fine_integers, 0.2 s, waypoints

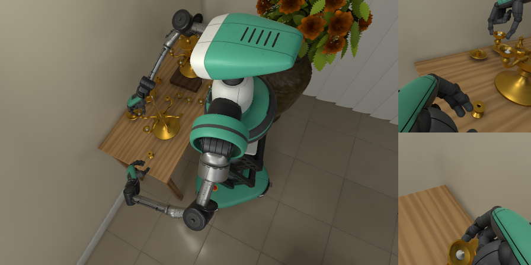R 527 -36 896, -5 16 -99, 96 28 -1, 24, tips 15 19 124, 15 72 125, 6 44 65, -10 41 58, -22 41 53. L 404 241 859, -27 -60 -75, -89 46 -5, 24, tips 14 -27 124, 24 -66 125, 7 -66 125, -10 -40 66, -22 -40 60. Base. Camera -61 537 2022, 18 -41 -89, -97 -23 -9
52731,-3563,89588,-17978,-24018,-1396,2410,1486,1915,12435,1489,7209,12531,647,4441,6459,-979,4141,5767,-2151,4090,5268,40385,24085,85886,12772,-21419,5427,2370,1442,-2729,12419,2369,-6579,12544,652,-6620,12515,-967,-3985,6585,-2179,-3956,5951,0,0,0

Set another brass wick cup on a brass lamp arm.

52756,-3484,89636,-18067,-23955,-1544,2719,1499,1633,12444,1463,7485,12549,647,4442,6450,-979,4041,5767,-2108,4093,5275,40349,24113,85858,12771,-21419,5429,2497,1446,-2721,12421,2410,-6665,12524,654,-6623,12511,-970,-3977,6581,-2166,-3957,5961,15,22,-1
